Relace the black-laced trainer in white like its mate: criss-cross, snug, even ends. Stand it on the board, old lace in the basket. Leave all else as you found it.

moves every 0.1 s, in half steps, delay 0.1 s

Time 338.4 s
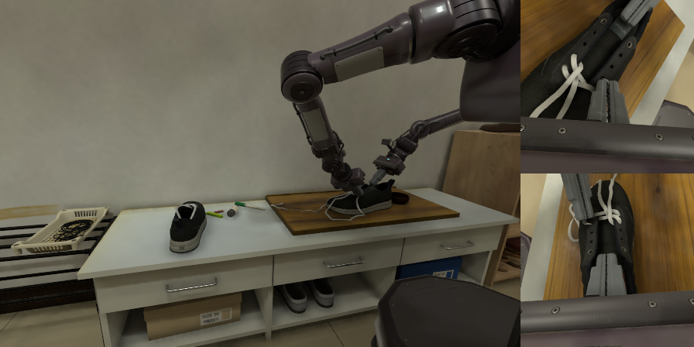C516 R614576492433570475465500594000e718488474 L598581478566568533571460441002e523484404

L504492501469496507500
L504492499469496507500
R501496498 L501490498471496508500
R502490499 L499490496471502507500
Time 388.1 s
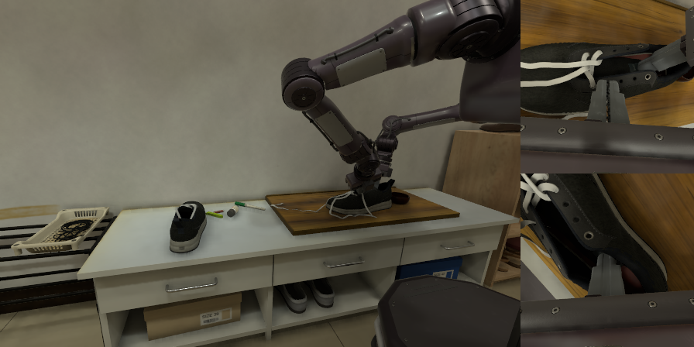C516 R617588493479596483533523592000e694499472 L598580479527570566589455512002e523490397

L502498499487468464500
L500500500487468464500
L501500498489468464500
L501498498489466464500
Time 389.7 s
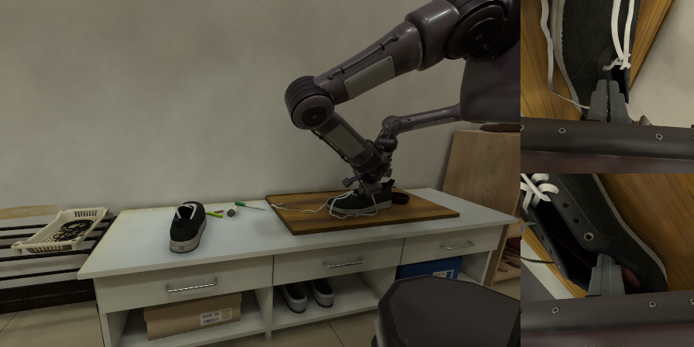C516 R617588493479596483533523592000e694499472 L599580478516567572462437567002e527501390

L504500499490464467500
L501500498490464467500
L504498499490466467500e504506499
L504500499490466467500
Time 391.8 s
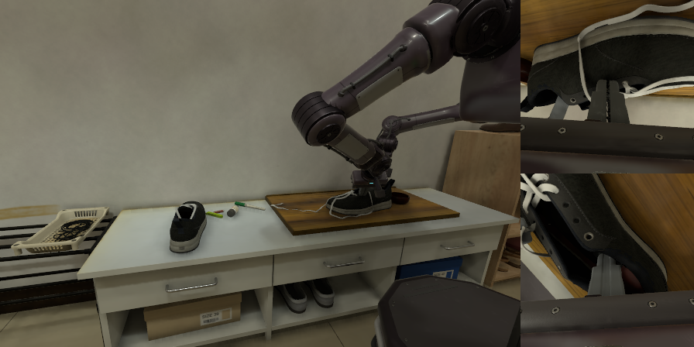C516 R617588493479596483533523592000e694498472 L600582479514574566401509511002e531508385

hold
R501498498508494506500
R501498498514486513500
R504498499515484514500
R502498499517486514500
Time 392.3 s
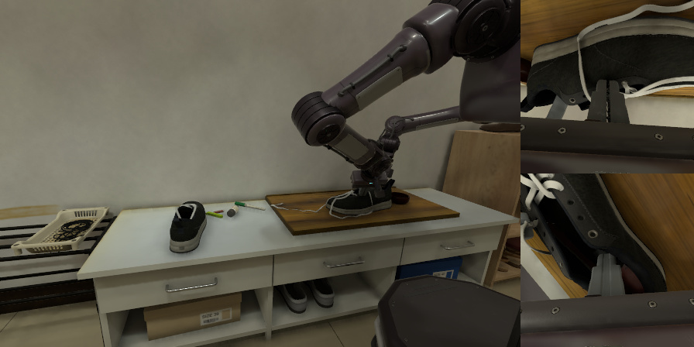C516 R617588493474596488525519595000e700499472 L600582479514574566401509512002e531508385

R500498500517486514500e540512493
R502500499514486513500
R502498499509492508500
hold
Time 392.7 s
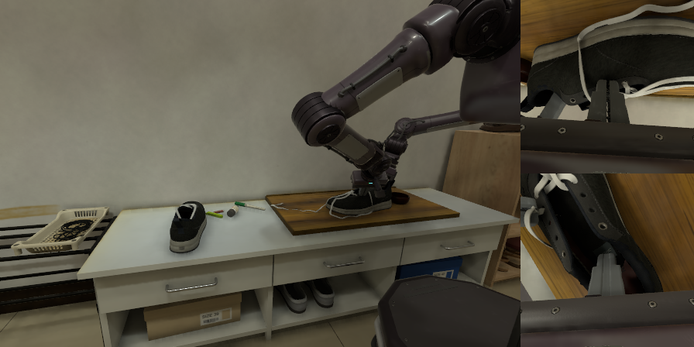C516 R617588493466594496514510599000e708501471 L600582479514574566401508512002e531509385

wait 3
R500500500
hold
R500500500
hold
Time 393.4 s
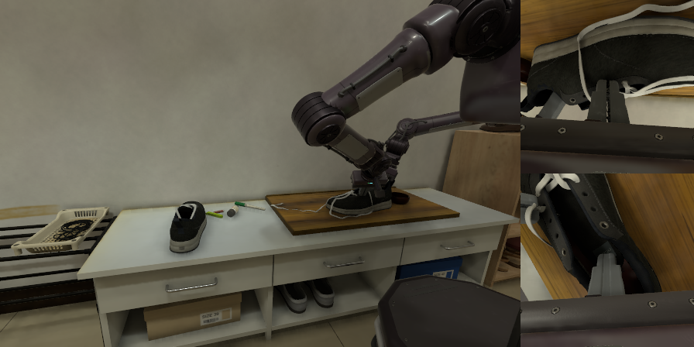C516 R617588493466594496514509599000e707501471 L600582479514574566401508512002e531509385

hold
L501496496504506507500
L500492494506512513500e495490506
L498490494506512515500e493488506
L498492494506512515500
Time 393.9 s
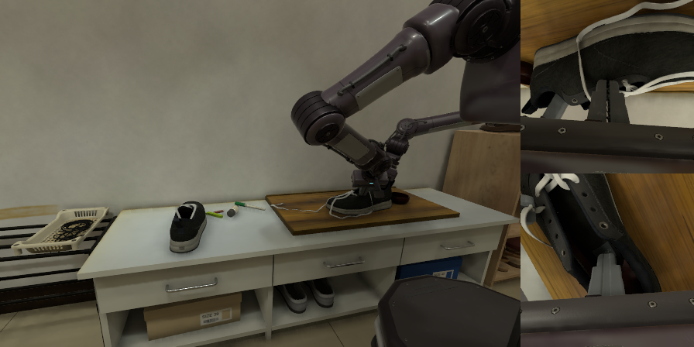C516 R617588493466594496514509599000e707501471 L600581478513573567402502517002e530507386

L501496496505508509500
L501498498
hold
hold
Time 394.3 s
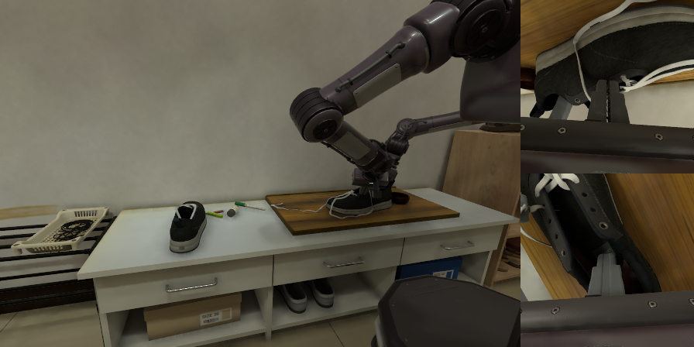C516 R617588493466594496514509599000e707501471 L600580478513572569402496522002e529507386

L502500499506506513500
L501502498512512526500
L501502498513514530500
L501502498513514531500
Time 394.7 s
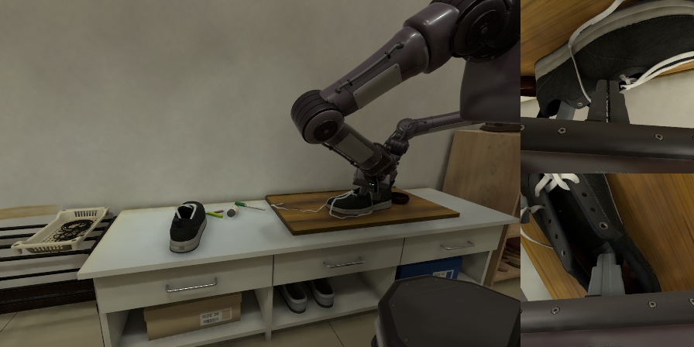C516 R617588493466594496514509599000e707501471 L600581478507568573406480528002e531508387

L503502497513514531500
L504502499515514529500
L501502498515514529500
L501502498513512530500
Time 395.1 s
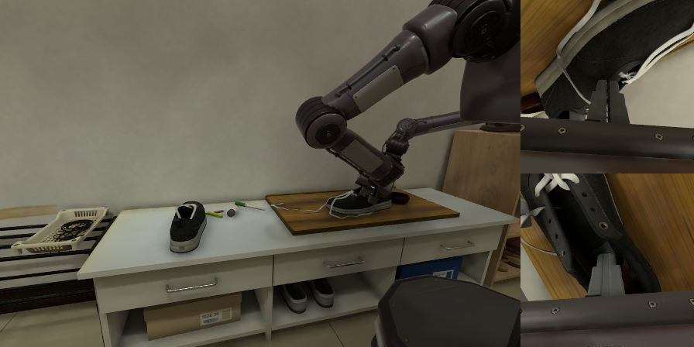C516 R617588493466594496514509599000e707501471 L600581477501561579417456535002e534511390

L501500498508508519500
hold
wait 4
L504500499
hold
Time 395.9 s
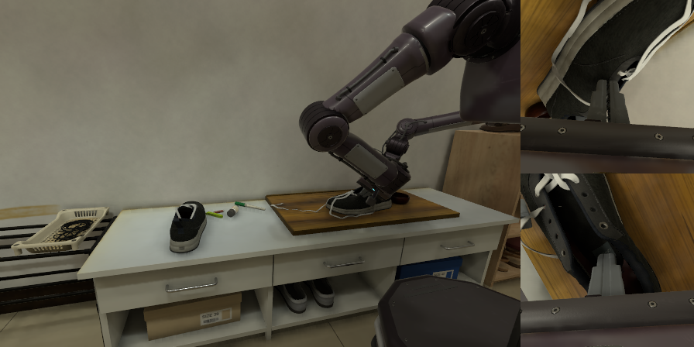C516 R617588493466594496514509599000e707501471 L600582477499559581422449536002e535513391

hold
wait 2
R501492498
R501484498
R500480500501498502500
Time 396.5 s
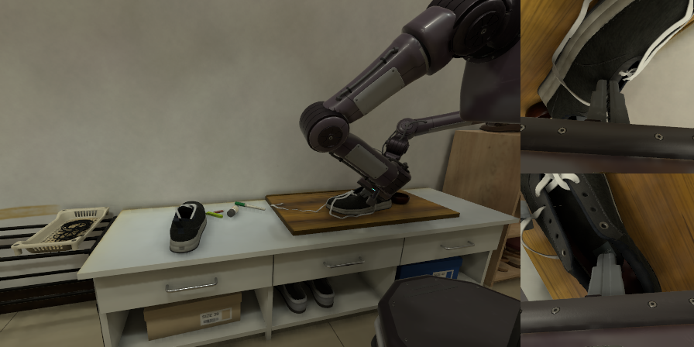C516 R617587493466594496514509599000e708500471 L600582477499559581422449536002e535513391

R500480500
R499478498500500500500
R499480498
L501500502501496496500
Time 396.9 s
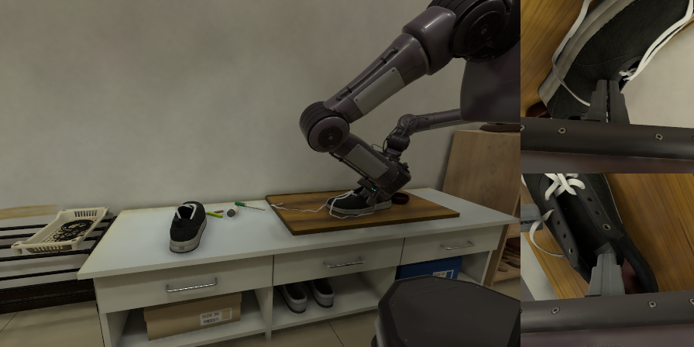C516 R617583493465594496513509599000e709499471 L601582477499559581422449536002e535513391

R502496499 L499502504500492492500
L499502502496492487500e497494503
L501500502493492483500
L501500502491494482500
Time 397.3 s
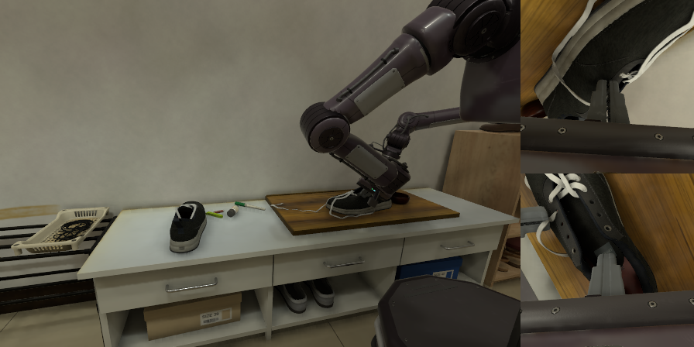C516 R617582493465594496513509599000e709499472 L600582478499560580416456532002e535512391

L499500502491494482500
L498500501493496490500
hold
hold
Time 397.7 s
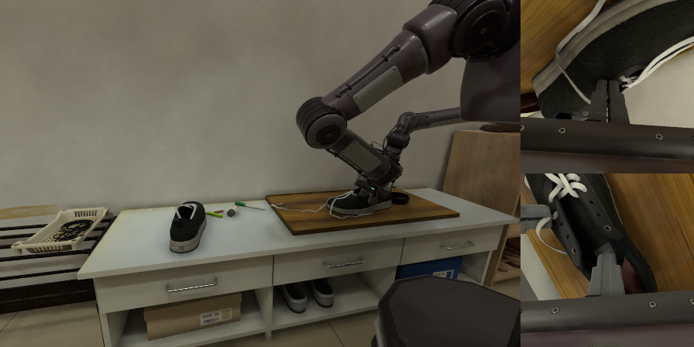C516 R617582493465594496513509599000e709499472 L600583479503565576411466532002e533510390

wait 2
R500504500 L500496500
R502506499 L499492498499500498500
R501504498 L499490498499500496500
L499492498497500497500
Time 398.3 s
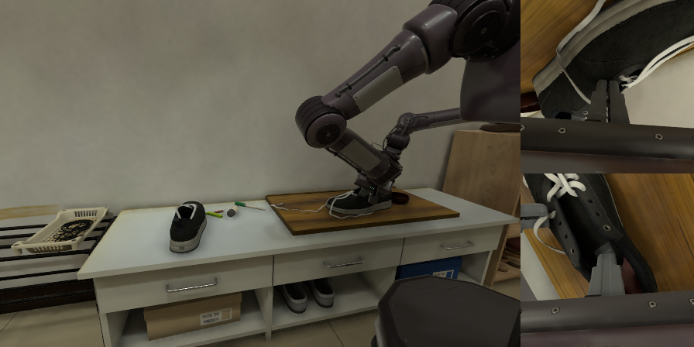C516 R617583493465594496513509599000e709499471 L600582478503565576411467532002e532509389

L499492498
R500498500 L499492498498498499500
L499494498497498497500
L500496500494500495500
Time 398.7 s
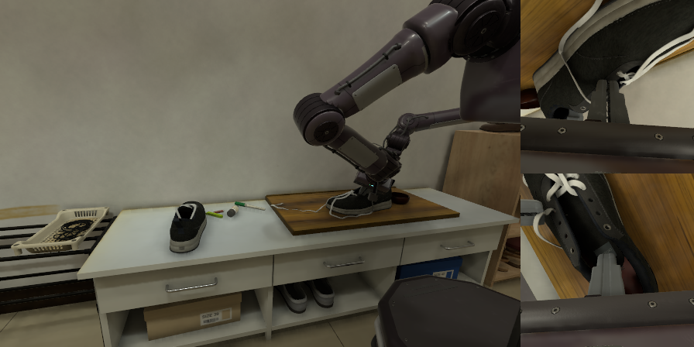C516 R617583493465594496513509599000e709499471 L600580478504567574410470532002e531508389

L499498502493500492500
L501500504491498490500
L501504504489498491500
L501504504490498493500
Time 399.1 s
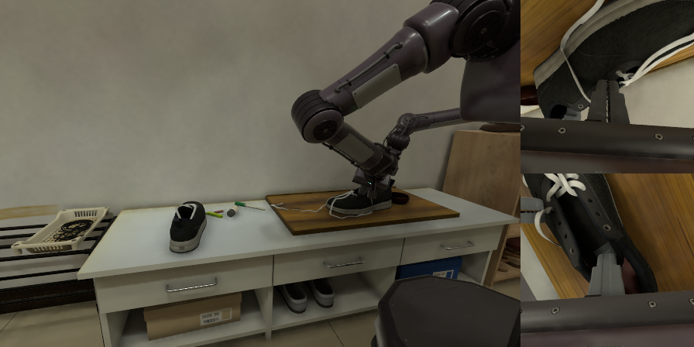C516 R617583493465594496513509599000e709499471 L599580479507571570408477532002e530507388

hold
L500498500498500499500
hold
hold
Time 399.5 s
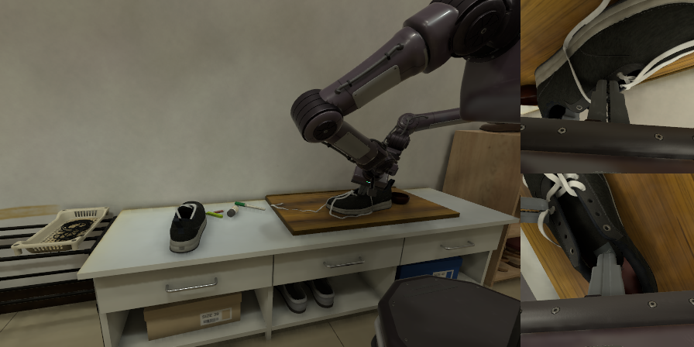C516 R617583493465594496513509599000e709499471 L599581480509573567407481533002e530507388

R502506499 L503500495506502507500
R502512499 L504500491512506513500
R501514498 L504498491513506515500
R501512498 L502498493513506515500
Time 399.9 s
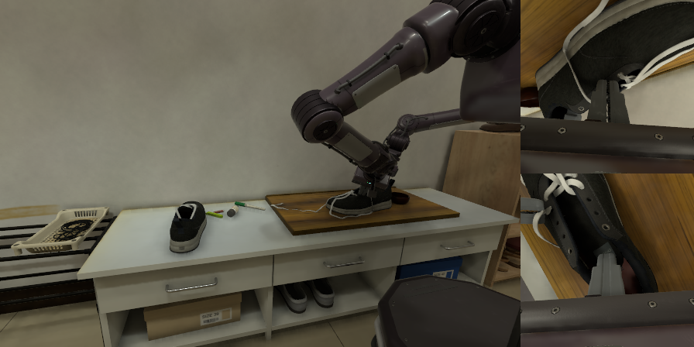C516 R617585494465594496513509599000e708500471 L600581478507570571410474534002e531508388

L502500493514508519500
R502502499 L505502494515508523500
L505504496515508523500
L505504496515508523500
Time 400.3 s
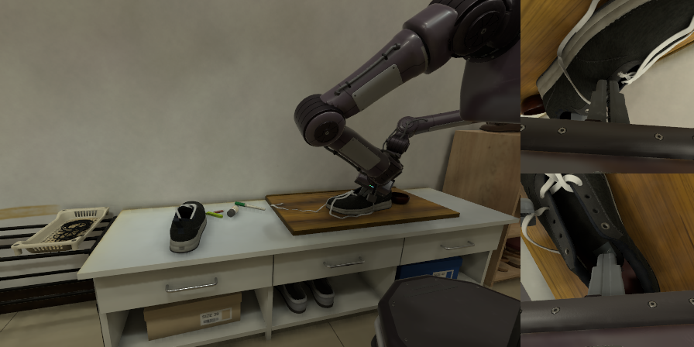C516 R617587493465594496513509599000e708500471 L600581477501563578417457536002e534511390

hold
L502500499504502505500
hold
hold
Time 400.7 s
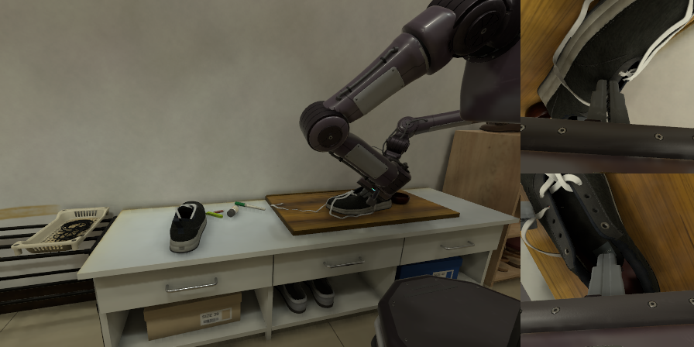C516 R617587493465594496513509599000e708500471 L601582477499558581422448536002e535513392

hold
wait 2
R499488498
R499478498
R499474498
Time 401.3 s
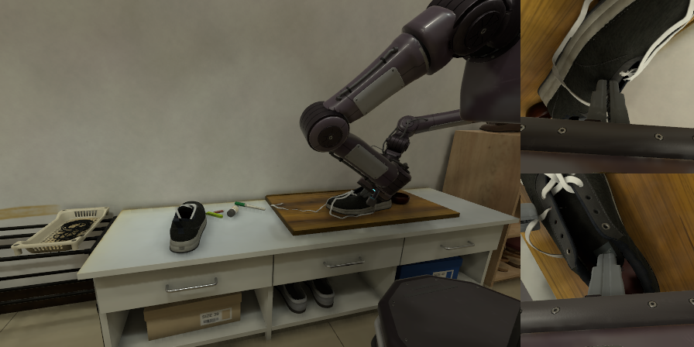C516 R617584493465594496513509599000e708499471 L601582477499558581422448536002e535513392

R498476499500498500500
R495478497502488506500
R495480497503478512500
R495482497503472516500
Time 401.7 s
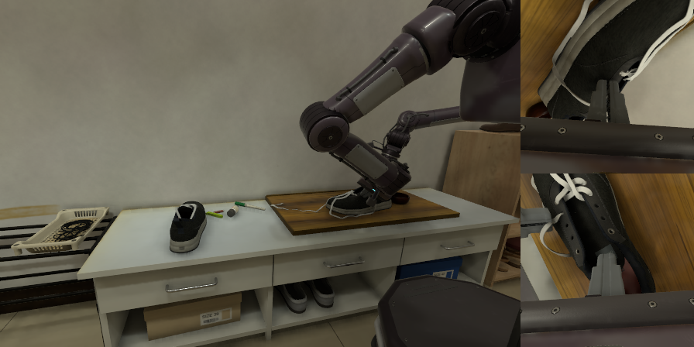C516 R616580493462592494504508600000e710498472 L601582477499558581422448536002e535513392

R491482496503470518500
R490484495505468517500
R492484494506468519500
R493484496504468520500
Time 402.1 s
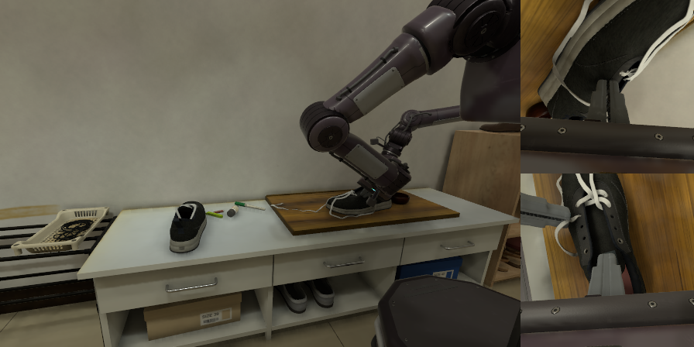C516 R614576492452587486479504598000e713496472 L601582477499558581422448536002e535513392

R494484495503470516500
R497488497503482510500
hold
hold
